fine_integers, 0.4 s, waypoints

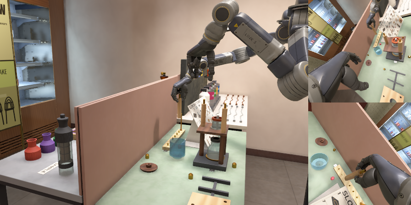R 621 -88 282, 0 -1 -100, 90 43 0, 16, tips 15 32 124, 24 63 125, 6 63 125, -11 43 56, -22 42 51. L 419 369 473, 0 0 -100, -77 64 0, 72, tips 16 -3 124, 24 -90 126, 7 -90 125, -10 -40 66, -21 -39 59. Base. Camera 263 1254 559, 35 -91 -21, -93 -36 1
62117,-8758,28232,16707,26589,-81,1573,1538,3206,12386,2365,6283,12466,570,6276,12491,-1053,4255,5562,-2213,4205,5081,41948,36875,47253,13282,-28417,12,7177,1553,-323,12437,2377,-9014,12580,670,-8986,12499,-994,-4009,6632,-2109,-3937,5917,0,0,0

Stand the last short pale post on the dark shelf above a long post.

55532,-2953,31174,16436,26740,6,128,1734,4981,11757,2244,5505,12228,551,5402,12151,-1074,4276,5526,-2170,4209,5093,41923,36897,47275,13283,-28421,12,7166,1560,-387,12437,2380,-8977,12577,666,-8953,12502,-997,-4010,6627,-2078,-3955,5919,-3,2,-3
